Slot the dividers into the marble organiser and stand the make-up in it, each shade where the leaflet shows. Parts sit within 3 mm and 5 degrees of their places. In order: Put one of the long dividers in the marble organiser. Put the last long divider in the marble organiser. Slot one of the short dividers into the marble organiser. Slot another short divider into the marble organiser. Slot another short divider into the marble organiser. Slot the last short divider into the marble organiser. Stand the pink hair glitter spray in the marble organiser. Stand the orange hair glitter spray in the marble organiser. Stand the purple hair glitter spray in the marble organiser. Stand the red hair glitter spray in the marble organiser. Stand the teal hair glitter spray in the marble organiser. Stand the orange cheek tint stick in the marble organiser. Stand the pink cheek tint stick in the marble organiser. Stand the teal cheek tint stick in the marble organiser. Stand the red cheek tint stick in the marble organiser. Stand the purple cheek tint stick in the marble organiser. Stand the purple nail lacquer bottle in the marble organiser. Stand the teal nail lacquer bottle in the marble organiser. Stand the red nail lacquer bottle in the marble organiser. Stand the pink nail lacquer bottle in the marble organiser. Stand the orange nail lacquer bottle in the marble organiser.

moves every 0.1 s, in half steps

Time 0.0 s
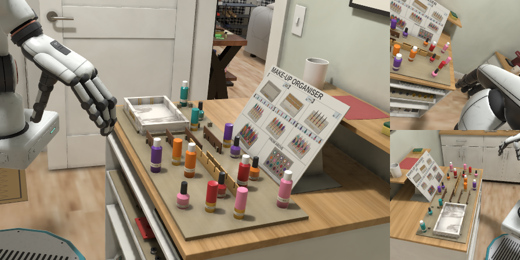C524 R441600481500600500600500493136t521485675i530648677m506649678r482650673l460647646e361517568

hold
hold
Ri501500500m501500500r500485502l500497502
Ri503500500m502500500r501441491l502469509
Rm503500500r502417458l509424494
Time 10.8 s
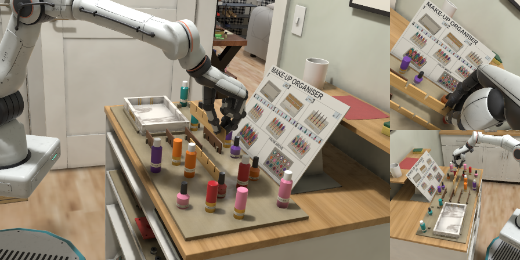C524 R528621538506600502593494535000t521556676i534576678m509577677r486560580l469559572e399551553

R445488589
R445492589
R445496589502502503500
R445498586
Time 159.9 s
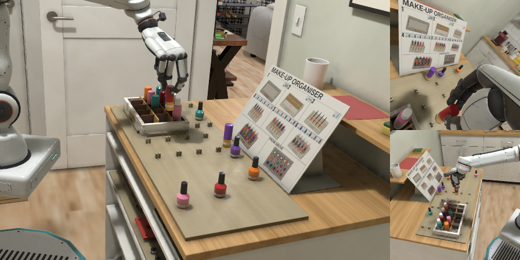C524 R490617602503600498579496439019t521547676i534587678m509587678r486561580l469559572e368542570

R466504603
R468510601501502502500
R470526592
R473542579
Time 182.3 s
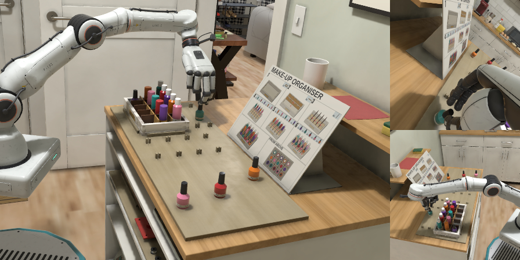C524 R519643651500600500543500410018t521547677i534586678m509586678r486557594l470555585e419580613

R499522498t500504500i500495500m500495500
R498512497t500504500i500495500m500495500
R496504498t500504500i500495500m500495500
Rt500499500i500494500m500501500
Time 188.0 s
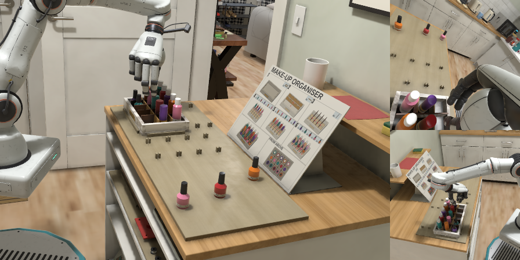C524 R475628621499600501487501401023t521544677i534588678m509589678r486557592l470555584e394552591

R548498402
R549498401
R548500402
R549500401499498498500
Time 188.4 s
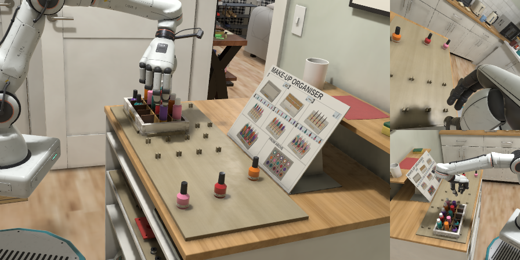C524 R486628601499600501488501401023t521544677i534588678m509589678r486557594l470555585e396550585

R549498401
R548498402498498497500
R548498402
R548500402
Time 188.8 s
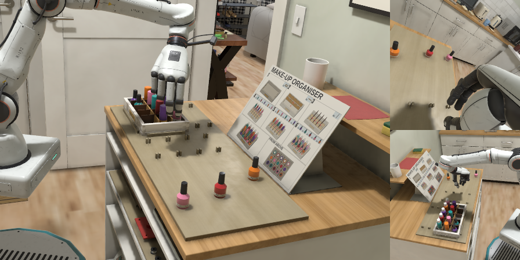C524 R497628579499600501489501401023t521544677i534588678m509589678r486557594l470555585e399551579

R549500401498498497500
R551498402
R549498401499498498500
R548500402
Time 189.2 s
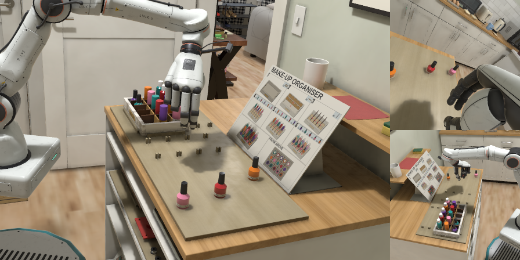C524 R509628558499600501490501400023t521544677i534588678m509589678r486557594l470555585e406554574

R549500403498498497500
R549498403
R549500401
R549504401498498497500
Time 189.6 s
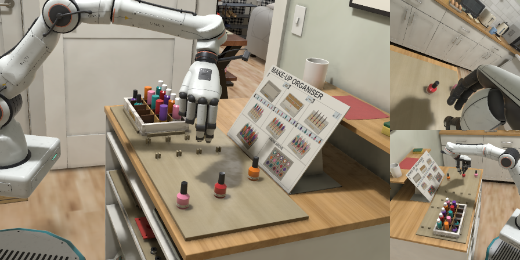C524 R518628540499600501491501400023t521544677i534588678m509589678r486557594l470555585e415559568

R549512403
R545526412
R538540425
R523546452
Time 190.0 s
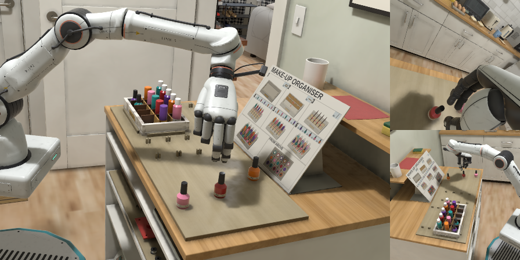C524 R530634518499600501492500400023t521544677i534588678m509589678r486557594l470555585e425568561

R511542479499498496500
R504524495
R500508500
R498500501
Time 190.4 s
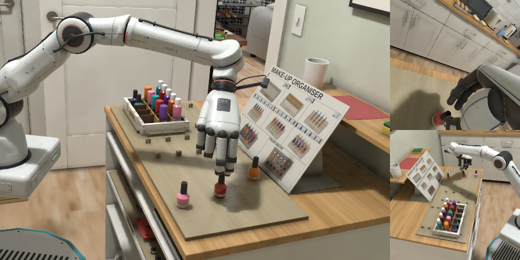C524 R532640515500600500493500400023t521544677i534588678m509589678r486557594l470555585e426569559

hold
hold
hold
R498498501
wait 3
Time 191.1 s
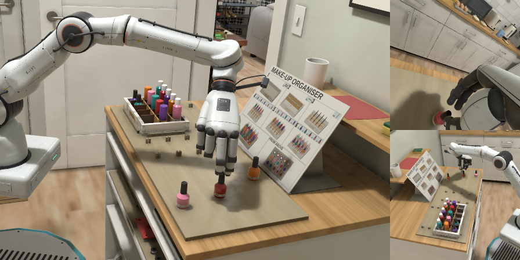C524 R532640515500600500493500400023t521544677i534588678m509589678r486557594l470555585e426569559

R498514501t500505500i500496500m500494500
R498530501
R496534501t500505500i500496500m500494500
R497524500t500504500i500495500m500494500
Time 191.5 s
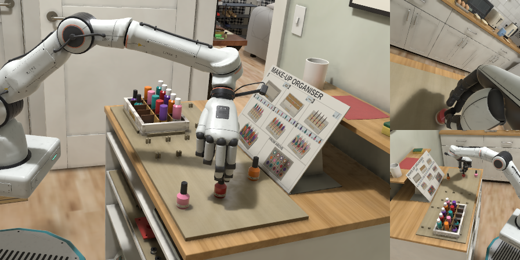C524 R532645516500600500493500400013t521549677i534584678m509583678r486557594l470555585e426570559

R497512500t500504500m500494500
Rt500499500i500495500m500499499
R498500501t500502499i499499500m500498499
Rt500507498i499498499m499497498r500501498l501500498
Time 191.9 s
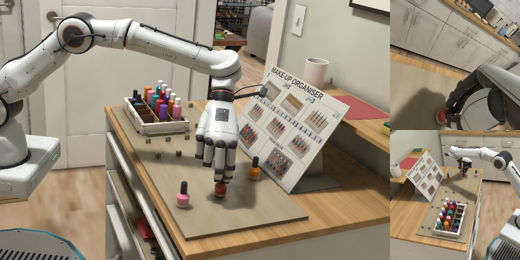C524 R532647516500600500493500400009t521550677i534581678m509579678r486557594l470555585e426570559

Rt501510498m499496499r500500496l501501496
R497494500t501509498i499497499r500500496
R497472500r500500496l501501496
R495444504i499495498m500496498r500500496l501501496
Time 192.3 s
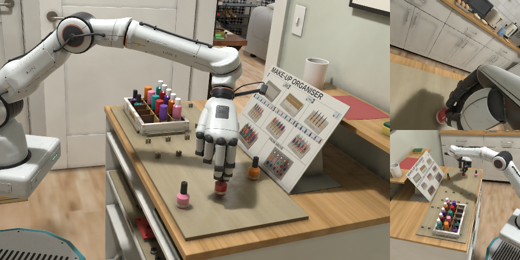C524 R532643516501600500493500400007t521552677i533582678m508579678r486557588l470557580e426569560

R489420519r500500496
R480410536500502500500r499501496l500501497
R469416555498502501500t501508497r499501496l500500497
R460430569t501509497m500495498r500501496l500501497
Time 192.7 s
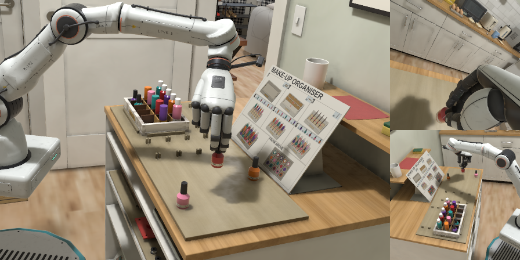C524 R527625525501600499492499400006t521552676i534581678m509578678r486558583l470558575e421564563

R454444581t501510497i499494498r500501497l500501497
R451456587501502502500r500502498
R450470589r499502498l500501498
R449478593500502503500
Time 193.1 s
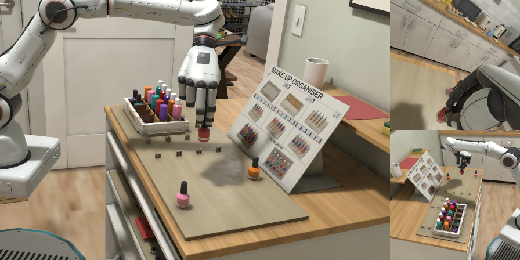C524 R516617544502600499491499400006t522552676i534581678m509578678r486560580l469559572e411557569

R447484592500502503500r499502499
R447488595
R447492595502502503500
R447496595
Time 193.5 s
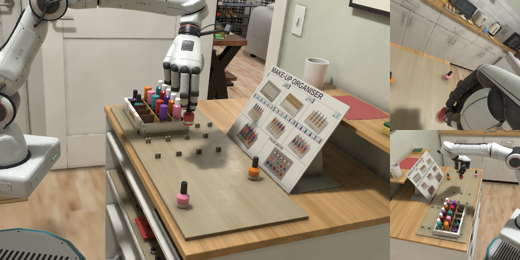C524 R505614564501600499490499401006t522552676i534581678m509578678r485561580l469559572e402552575

R447498595500502503500
R445500596500502503500
R446500593
R447500592502502503500
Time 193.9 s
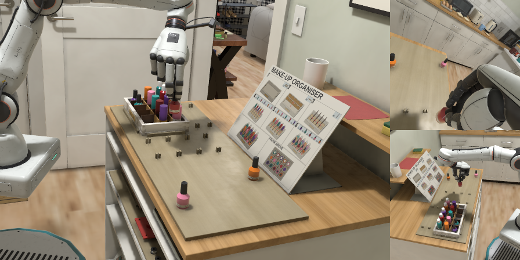C524 R493614585501600498489498401006t522552676i534581678m509578678r485561580l469559572e396550580

R447500595
R447500595501502502500
R446500593
R446500593
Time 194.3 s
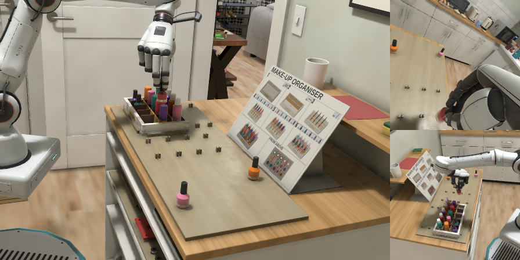C524 R482614606501600498487498401006t522552676i534581678m509578678r485561580l469559572e393549585

R446504593502502503500
R447508592
R449516593501502502500
R449526588
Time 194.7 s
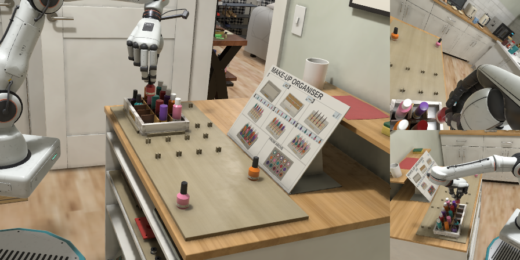C524 R472616624501600498486498401006t522552676i534581678m509578678r485561580l469559572e392551592

R457546574
R467558556502502503500
R480560533
R491548512
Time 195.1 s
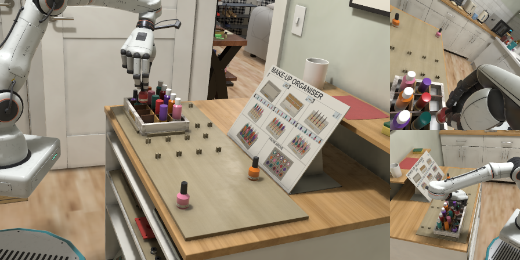C524 R465629637500600497485497401006t522552676i534581678m509578678r485561580l469559572e393554598

R497526500
R498506497
hold
R499498498t499507498i499496499m500497499
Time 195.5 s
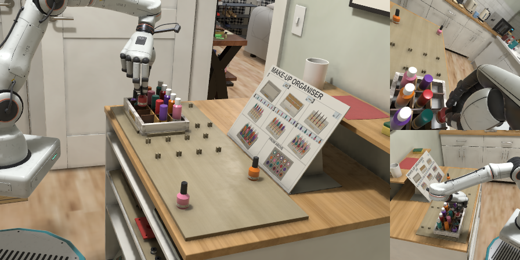C524 R464631637500600498485498401006t522552676i534581678m509578678r485561580l469559572e393554598

hold
hold
Rt500507498
R499498496
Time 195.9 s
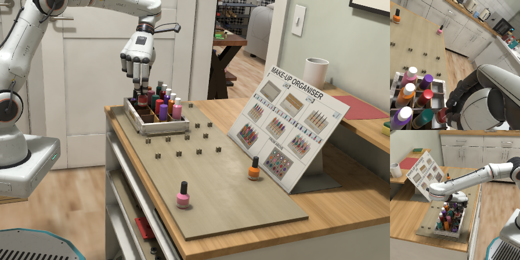C524 R464631637500600498485498401007t521552676i534581678m509579678r485561580l469559572e393554598

hold
hold
hold
R498508501498500501500
R498520501497500502500
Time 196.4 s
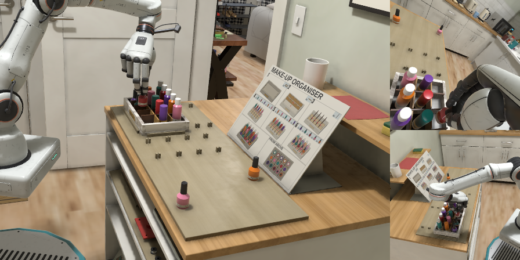C524 R464632637499600498485498401007t521552676i534581678m509579678r485561580l469559572e394554599

R498532501
R499538498
R498536497
R498528497t501508498i499495498m500496498
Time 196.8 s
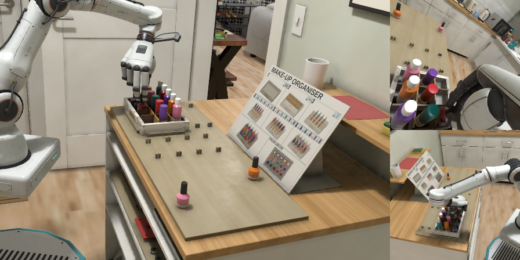C524 R464640637498600496485496401007t521552676i534581678m509579678r485561580l469559572e395555600

R499518498t501510497i499494498m500495498
R499512498
Rt501509497i499495498m499496498
Rt501507498i499496498m499497498
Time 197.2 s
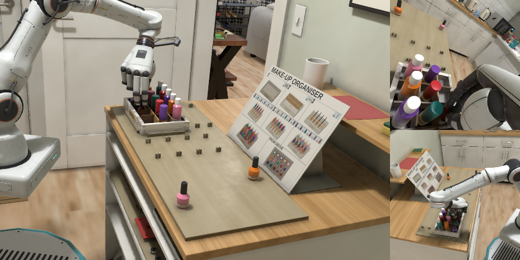C524 R465643637498600497485496401006t521552676i534580678m509578678r485561580l469559572e396556601

hold
Rm500497499
R497500500t500505498i499497499m500498499
Rt500502500i500499500m500499500
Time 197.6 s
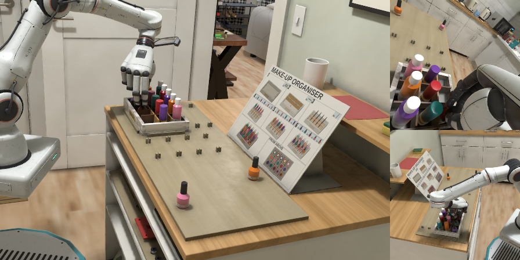C524 R464643637499600497485497401007t521552676i534581677m509578678r485561580l469559572e395556601

R499500498t500499500i500501500m500501500
Rt500499500i500501500
Rt500498500i500502500m500502500
R499498498t500497500i500502500m500503500
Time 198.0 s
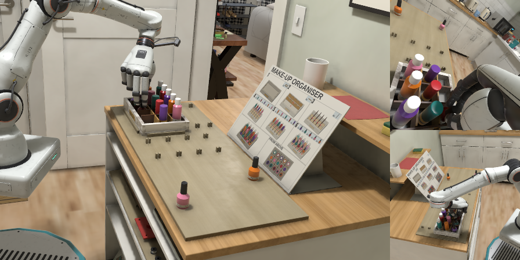C524 R464644637498600497485497401010t521550676i534583678m509580678r485561580l469559572e396556601

R498492497t500494500i500506500m500508500r500499502l500499502
R499468496t500496500m500508500r500500505
R501446489t500497500r500498505l501497507
R512444457i499501500r501495506l501499504
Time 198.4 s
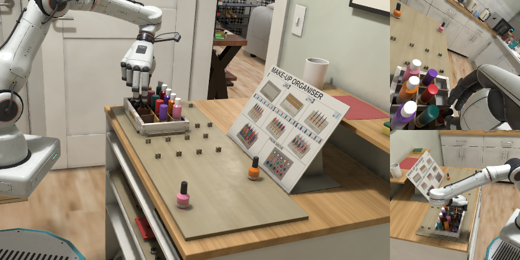C524 R465639637499600497485497401022t521545676i534588678m509588678r485560583l468558574e394555599

R523458422500502500500r500497506l501498507
R527478401r500498505l501499506
R529492394500502500500l501499505
R529498391r500500503
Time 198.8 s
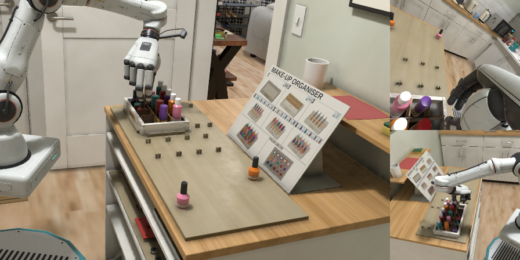C524 R470632620498600498485498401023t521544676i533589678m509589678r486556591l470556583e392550590

R529498391499502498500r500501502
R529498394499502498500r500501502
R529498394499502498500
R529498391499504498500
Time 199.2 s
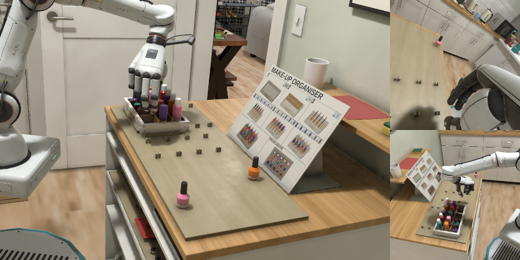C524 R478632594498600499483499401023t521544676i533589678m509589678r486557593l470556584e390547581

R529498391
R529500394
R529500391497502500500
R529498391498504497500
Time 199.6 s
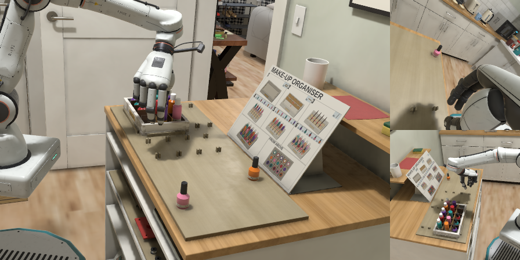C524 R485632571498600499481499402023t521544676i533589678m509589678r486557593l470556584e390547575

R529498394
R529498394499502498500
R530498393499502498500
R529500394
